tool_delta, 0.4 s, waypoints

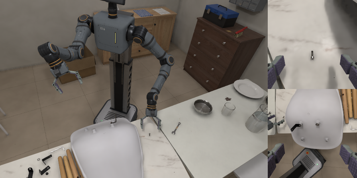R -297 658 716, 42 88 -21, -87 33 -37, 106. L 181 1040 741, -1 77 -64, -100 0 2, 106. Camera 1091, 4 67 74, 100 -6 0

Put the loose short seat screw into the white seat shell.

R500500501500500500501 L495499516500501500451
